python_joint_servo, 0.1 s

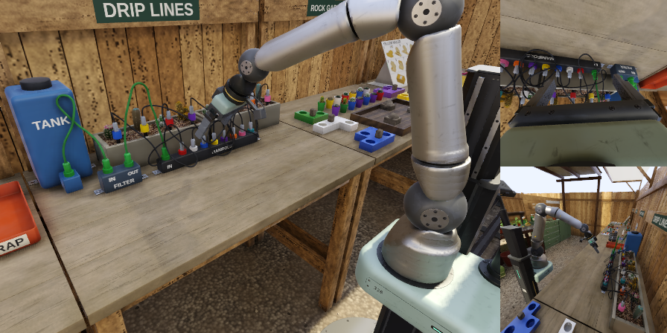R joints 67 11 -4 106 2 28 -2, 225 -543 168, 19 -55 -82, 95 32 0, 110. Torso joints 382. Camera 695 148 495, -58 -66 -48, -75 66 2
arm.servo_j([1.178, 0.185, -0.072, 1.855, 0.033, 0.489, -0.028])
arm.gripper.move(0.110)
torso.move(0.382)

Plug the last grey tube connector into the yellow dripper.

finish()
